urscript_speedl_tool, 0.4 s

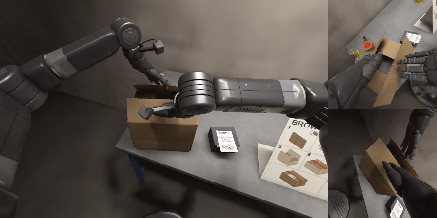R 25 404 280, 6 99 -16, -33 17 93, 30, tips 56 104 74, 27 144 97, 6 154 101, -19 147 95, -40 121 88. L -53 371 414, -10 90 -42, -56 -40 -72, 30, tips 56 -104 74, 28 -139 102, 4 -158 95, -18 -145 97, -40 -122 85. Base. Head 5 47. Camera 701, 0 73 68, 100 0 0

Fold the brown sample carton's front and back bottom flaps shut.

speedl(in_tool([-0.041, 0.052, 0.058, 0.00, 0.00, 0.00]), a=5) # right
rq_move(174) # right
set_thumb([0.000, 0.000, 0.000]) # right
set_index([0.000, 0.000, 0.000]) # right
set_middle([0.000, 0.000, 0.000]) # right
set_ring([0.003, -0.004, 0.006]) # right
set_little([0.000, 0.000, 0.000]) # right
speedl(in_tool([-0.031, 0.020, 0.125, 0.38, -0.25, 0.20]), a=5) # left
rq_move(175) # left
set_thumb([0.000, 0.000, 0.000]) # left
set_index([-0.003, -0.008, -0.009]) # left
set_middle([0.000, -0.001, 0.003]) # left
set_ring([0.000, 0.005, 0.003]) # left
set_little([0.000, 0.000, 0.000]) # left
set_base([0.000, 0.000, 0.000])
set_head([0.00, 0.00])
